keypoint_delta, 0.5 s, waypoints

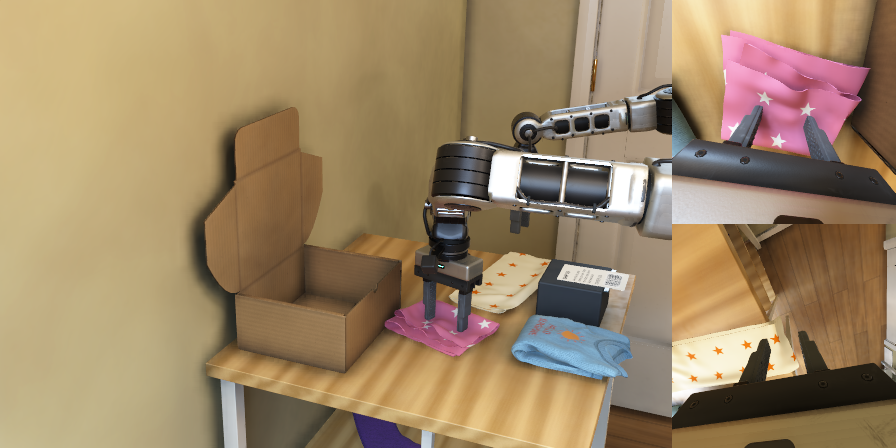R 392 587 1625, 0 100 0, 55 0 83, 40. L 191 637 1278, 0 100 0, -73 0 68, 58. Base. Camera 652, 0 34 94, 100 0 0

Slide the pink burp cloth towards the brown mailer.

R500500500 L496501463505500504494500494 B500500500
